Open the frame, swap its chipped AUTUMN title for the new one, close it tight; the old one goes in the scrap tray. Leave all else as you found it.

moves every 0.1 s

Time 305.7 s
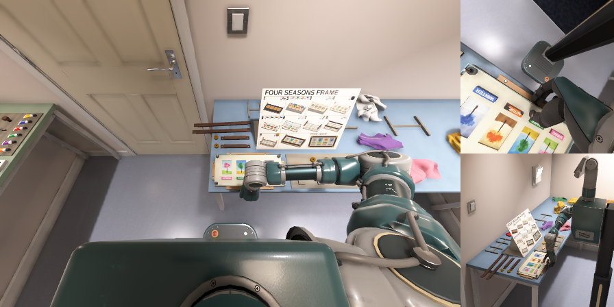C562 R522668302500583556499556417019t515530624i524564625m506564626r490540566l478539559e594591288 E500562

R499498501494500500500
hold
R499500500499500500500
hold
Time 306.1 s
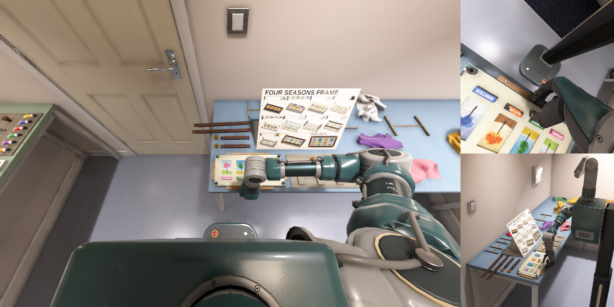C562 R522668302500585553499553415018t515530624i524563625m506564625r490540566l478539559e594590289 E500562

Rm500499500
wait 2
R499500500
R499500502
R499499503
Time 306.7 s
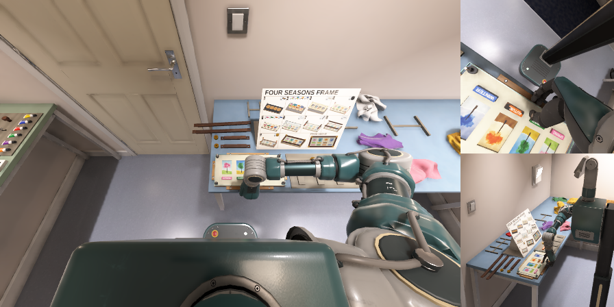C562 R522668303500585553499553415018t515530624i524563625m506563625r490540566l478539559e594590289 E500562

R499499503
R499500503
R499500503
R499500499i499500500
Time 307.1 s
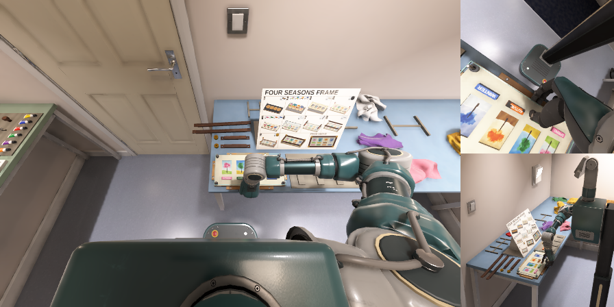C562 R522668304500585553499553415019t515530624i524564626m506564626r490540566l478539559e594590290 E500562

hold
Ri499499499
hold
Rm500500499
hold
R500499499501500499500
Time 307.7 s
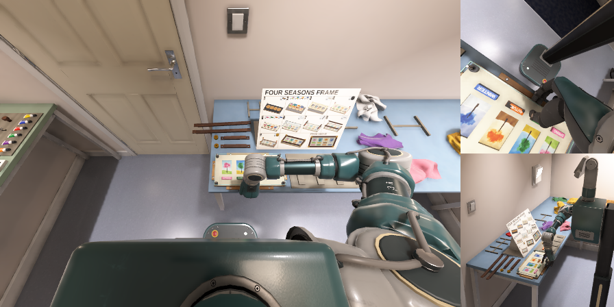C562 R522668304500585553499553415018t515530624i523563625m506564625r490540566l478539559e594590289 E500562

R499498499503500499500
R499498499505500500500i501500500
R499498499506500500500m500499500
R499499499506500500500i501499501m500499501
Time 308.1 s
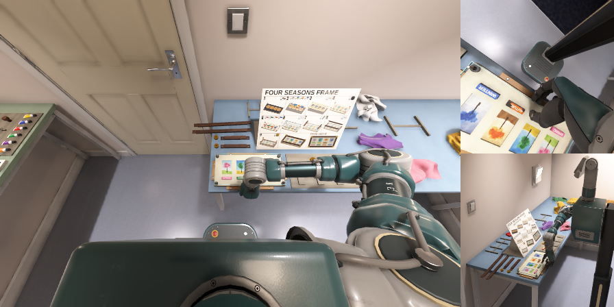C562 R522668304500582557500557418019t515530624i524564625m506564625r490540566l478539559e594590288 E500562

R499499499506500500500
R499499499506500500500m500498500
R500499500507500500500i499497499
R500499500507500500500m500497499
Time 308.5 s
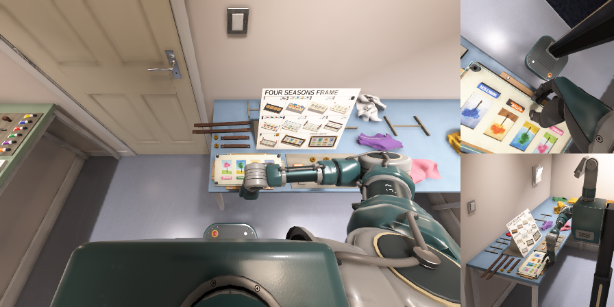C562 R522667304500576565500565424020t515530624i525565626m506565626r490540566l478539559e595591287 E500562

R499499499506501500500i499497499
R499499498506501500500i499497499m500497499
R499499499506500500500
R499499499506500500500m500496498
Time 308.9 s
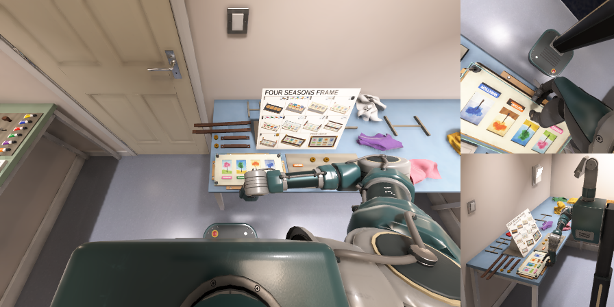C562 R522667304500570572499572430019t515530624i524564626m507565626r490540566l478539559e595593285 E500562

R499499499507500500500
R499499499507500500500i500497499m499496498
R499499499506500500500
R499499499506500500500
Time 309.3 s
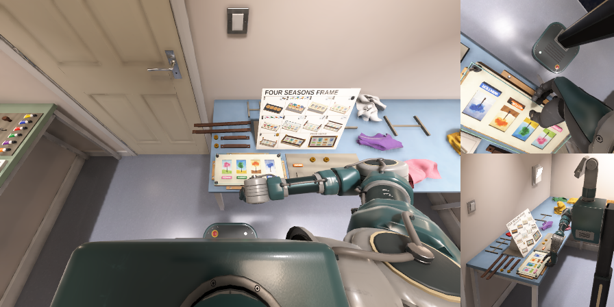C562 R522666304500563578499578437018t515530624i524563625m506564625r490540566l478539559e595594284 E500562

R499499499507500500500
R499499499507500500500i499497500
R499499500506500500500
R499499500506500499500
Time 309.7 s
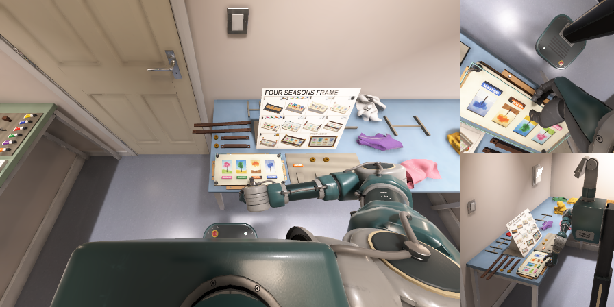C562 R522666303500556583499583444018t515530624i523563626m506564625r490540566l478539559e595596282 E500562

R499500499507500499500
R499500499507500500500m501496499
R499500500506500500500i500498499
R499499500506500500500
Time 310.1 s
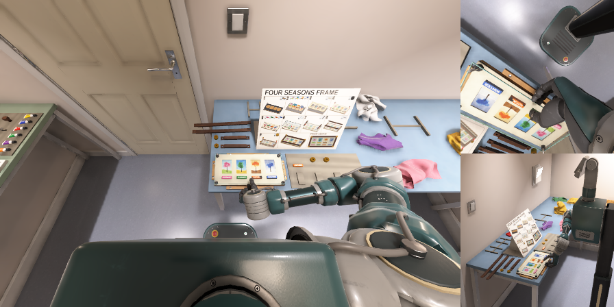C562 R522666303500548588499588452018t515530624i523563626m507564625r490540566l478539559e594598280 E500562

R499499500507500500500
R499500500507500500500
R499500500507500500500m499495499
R499500500505500500500i500499500m499495500
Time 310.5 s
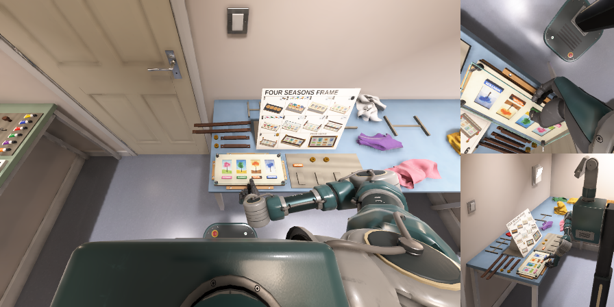C562 R522666302500540591499591460018t515530624i523562625m507564625r490540566l478539559e594600278 E500562

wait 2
Ri500501500
Rm500496498
R499499501i500502500
R499500500501500500500
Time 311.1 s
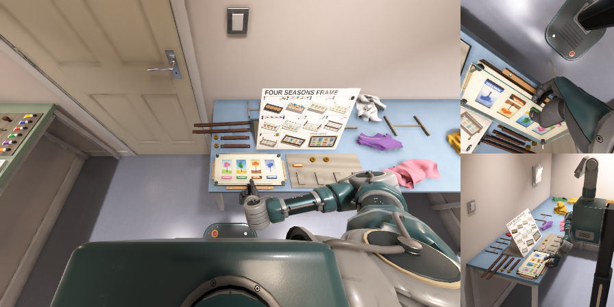C562 R522666302500538593499593462018t515530624i523563625m506563626r490540566l478539559e594601278 E500562

R499501499500500500500
R499501499497500499500
R499501500494500499500m500498499
R499501500492500500500
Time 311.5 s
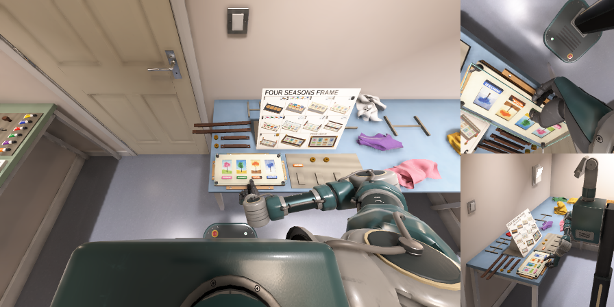C562 R522667302500543590500590457017t515530624i523564625m506561625r490540566l478539559e594600278 E500562

R499501499492500500500
R499501499492500500500m500500499
R499500499491500500500
R499500500489500500500m500501500
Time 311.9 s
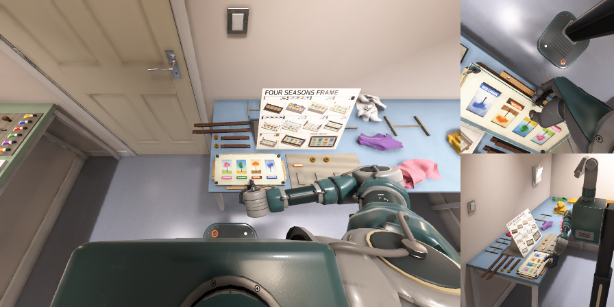C562 R522667302500555584500584445017t515530624i523564625m506561624r490540566l478539559e594598280 E500562

R499500500488500500500
R499500501488500500500m500502501
R499500500488500500500
R500500500488500500500
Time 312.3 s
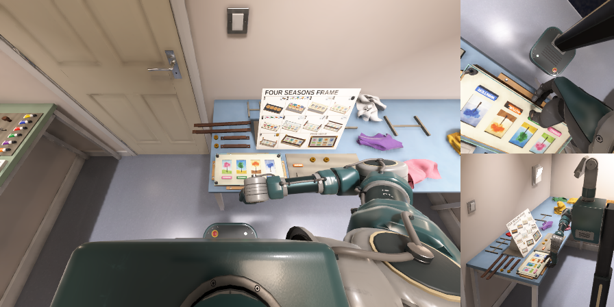C562 R522668301500569572499572431018t515530624i523564625m506563625r490540566l478539559e595595284 E500562

R500500501487500500500
R499501501487500499500
R499500501488500500500
R499500500489500500500
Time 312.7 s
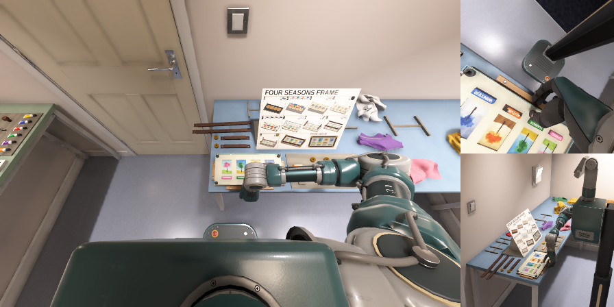C562 R522669301500582558499558418018t515530624i523564625m506563625r490540566l478539559e594592287 E500562

R499500500492500500500
R499500500496500500500
hold
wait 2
R499499500
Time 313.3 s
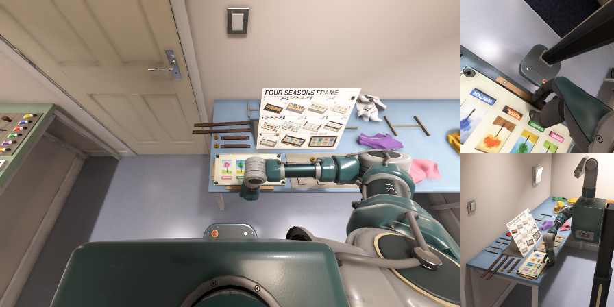C562 R522669302500585553499553415018t515530624i523564625m506563625r490540566l478539559e594591288 E500562

R499497501500499499500
R499497502
R499498503
R500499504
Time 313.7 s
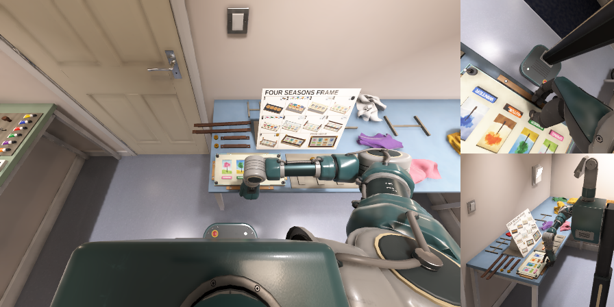C562 R522668303500585553500553415018t515530624i523564625m506563625r490540566l478539559e594590289 E500562

R499499504
R499500503
R499500503
R499500504
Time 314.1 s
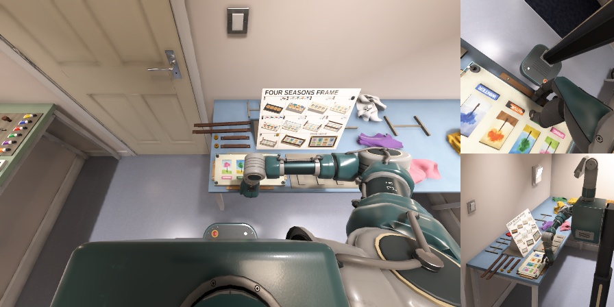C562 R522668305500585553500553415018t515530624i523564625m506564625r490540566l478539559e593590289 E500562

R499500499
hold
Ri500498500m500499500
Ri500499500
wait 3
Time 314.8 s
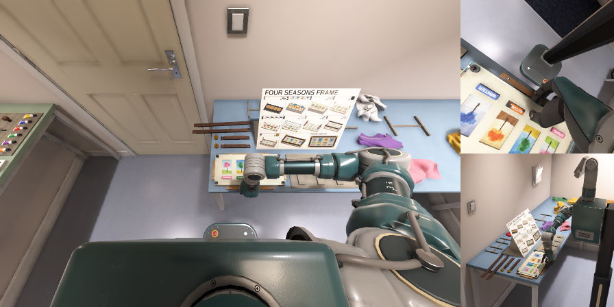C562 R522668304500585553500553415018t515530624i524564625m506564625r490540566l478539559e593590289 E500562

R499500500501500500500
R499501500503500500500
R499501499505500500500i500499500m500499500
R499500499506500500500
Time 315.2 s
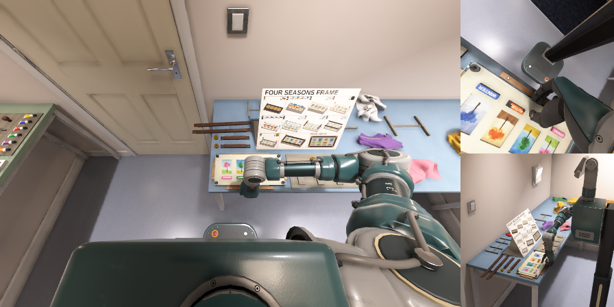C562 R522668305500582557500557418018t515530624i524564625m506564625r490540566l478539559e594590289 E500562

R499499499506500500500
R499499499506500500500
R499499500507500500500
R499499500507500500500i500498499
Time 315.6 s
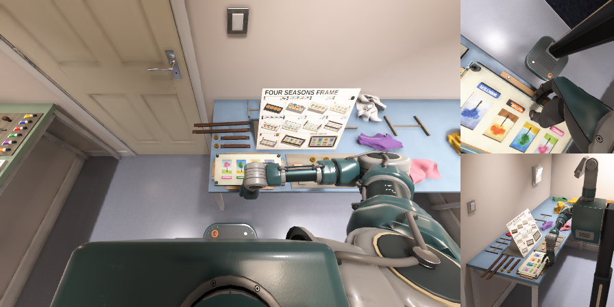C562 R522668305500576565500565424019t515530624i524565626m506565626r490540566l478539559e594591287 E500562

R500499499506500500500i500497499m500498500
R500499499506500500500m500497500
R499499500507500500500i500496499
R499499500507500500500
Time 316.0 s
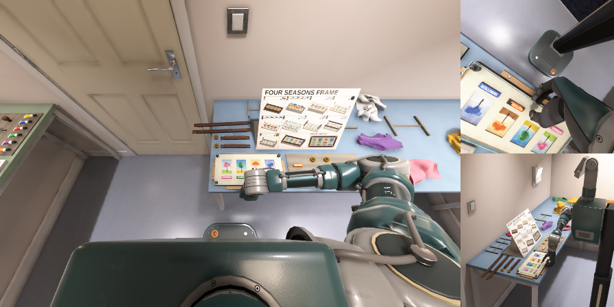C562 R522667304500570571500571430019t515530624i524565625m507565626r490540566l478539559e595593286 E500562

R499499499506500500500m500496498
R499498500506501500500i499496499
R499499500507501499500i499496499m499496498
R499499499507500499500i499496500
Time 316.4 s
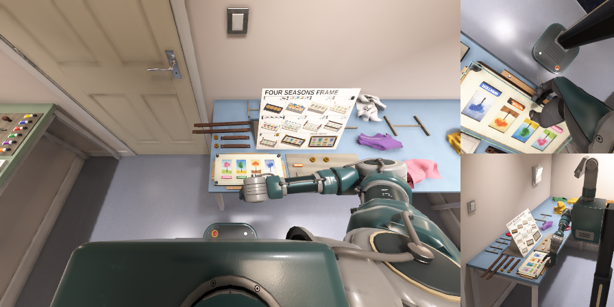C562 R522667304501564577500577436018t515530624i524564625m506564625r490540566l478539559e594595284 E500562

R499499499507500500500
R499499500506500500500
R499499500506500500500i499496499
R499499499507500500500
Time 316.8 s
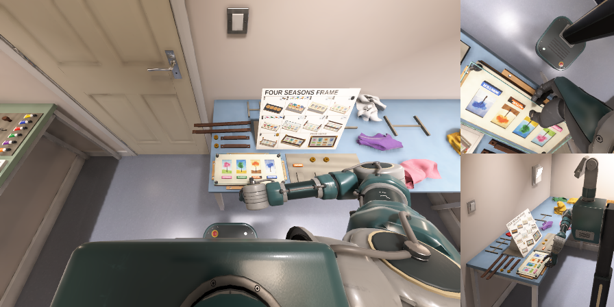C562 R522667304500557583500583443018t515530624i524563626m506563625r490540566l478539559e594596282 E500562

R499499499507500500500
R499499500507500500500
R499499499506500500500m501497499
R499499499506500500500
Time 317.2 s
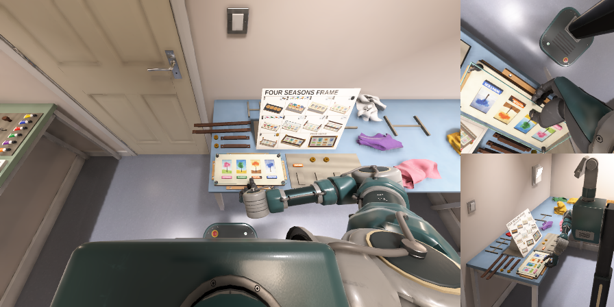C562 R522667303500549587500587451017t515530624i523563626m506563625r490540566l478539559e594598281 E500562

R499499499507500500500
R499499499507500500500i500497498m500498499
R499499499506500500500
R499499499506500500500
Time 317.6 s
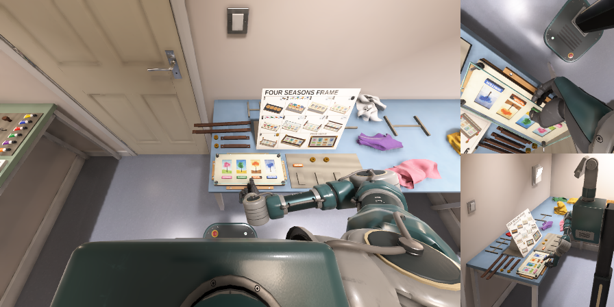C562 R522666303500540592500592460016t515530624i524561624m507562624r490540566l478539559e594600279 E500562

R499500498504500500500m500499500
R499500499502500500500i500499500
Ri500500501m499500501
hold
Ri500501500m499501501
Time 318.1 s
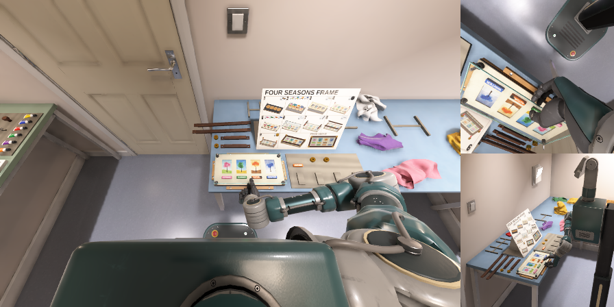C562 R522666303500538593500593462017t515530624i524562625m506562625r490540566l478539559e594601278 E500562

R499500500501500500500
R499500500503500500500
R499500500504500500500i499500500
R500499501503500499500
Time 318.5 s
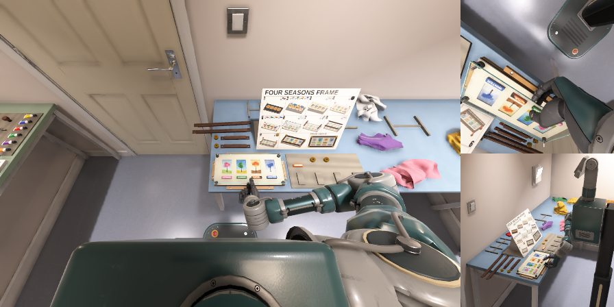C562 R522666303500534594500594466018t515530624i523563625m506563626r490540566l478539559e593602277 E500562

R500498502502500499500m501500499
R499496503
R499496504i500500501
R499496504
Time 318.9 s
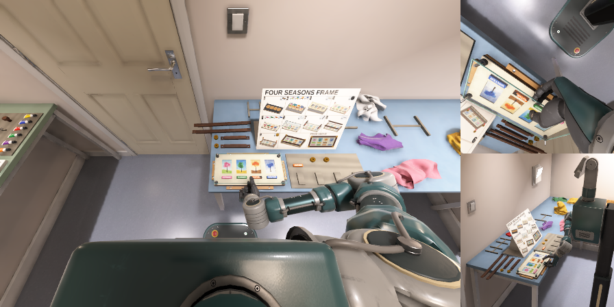C562 R522665305501533594500594467019t515530624i523564626m507564625r490540566l478539559e593601278 E500562

R499496504501499498500i501499500m500499500
R499495504502499497500
R498496504501499497500
R498496504501499497500i500498500
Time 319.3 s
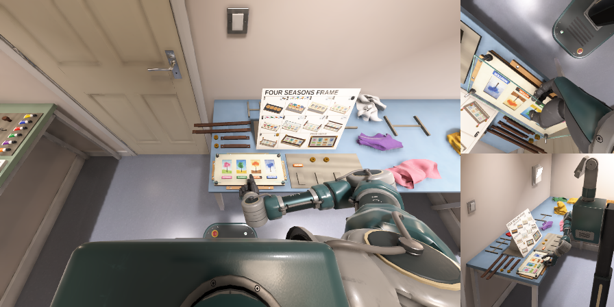C562 R522663307500532595505595468018t515530624i524564626m507564625r490540566l478539559e593601279 E500562

R499497504502499497500m500499500
R499497504502499497500
R499497504501499497500i500498499
R498497504501499497500
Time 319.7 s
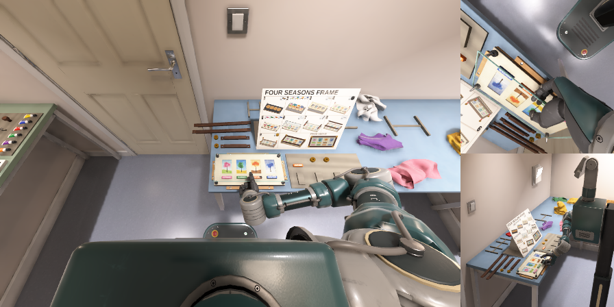C562 R522662309500530595509595470018t515530624i524563626m507563625r490540566l478539559e592601281 E500562

R498497505502500497500
R499497505502500497500
R499498503i499499500m500501500
hold
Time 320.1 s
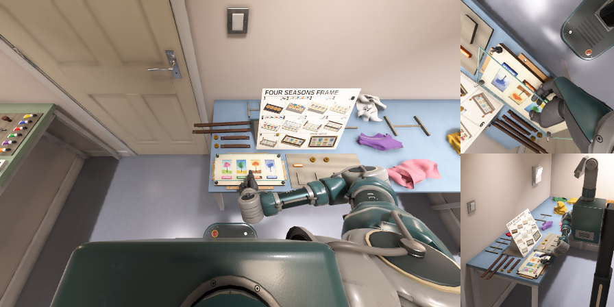C562 R521661311501528596512595472018t515530624i524563625m507563625r490540566l478539559e590601282 E500562

hold
Rm500499500
Rt500504500i500499500m500495500
hold
R499500499t500504500m500495500
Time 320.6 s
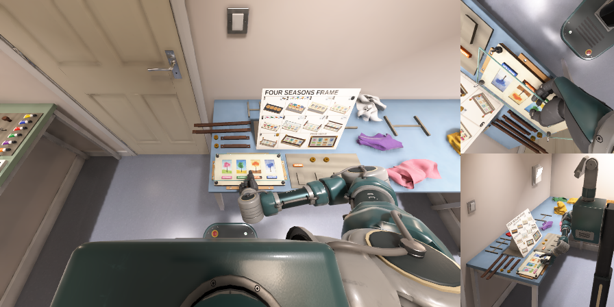C562 R521661311501528596512595472014t515533624i524563626m507561626r490540566l478539559e590601282 E500562

Rt500504500m500501500
Rt500504500
Rt500504500
Rt500504500
